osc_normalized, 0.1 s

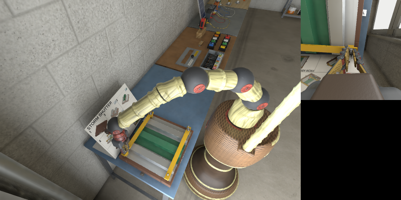R 589 491 906, 0 -1 -100, -11 99 -1, 13. Base. Camera 226 769 1834, 34 -57 -75, -87 -49 -3

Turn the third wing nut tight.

[0.002, -0.001, 0.000, 0.002, 0.001, -0.348, 0.86, 0.000, 0.000, 0.000]
